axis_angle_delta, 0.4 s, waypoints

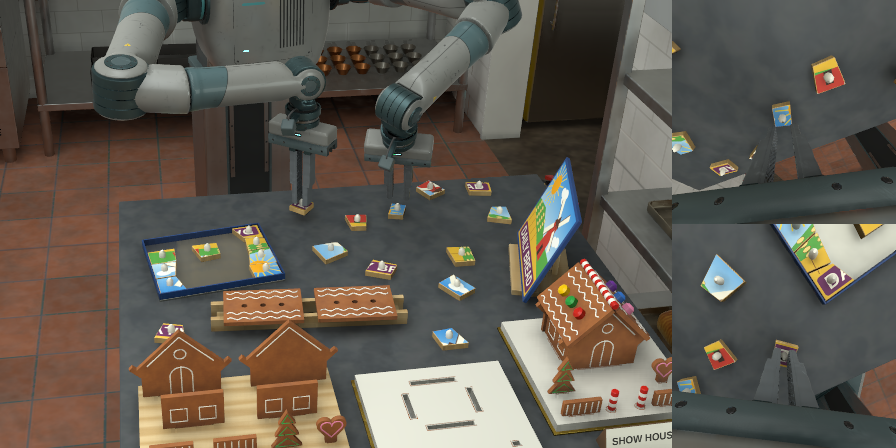R 506 -75 46, 1 0 -100, -75 -66 -1, 11. L 562 114 53, -34 22 -91, -54 -84 0, 22. Base. Camera 2128 -719 1048, -78 35 -52, 39 92 3

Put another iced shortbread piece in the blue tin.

right position: 0.7 -5.8 2.6; rotation: 0.00 0.00 -1.00 27.7; gripper: 0.9
left position: 0.0 0.0 0.0
base: 0.0 0.0 0.0
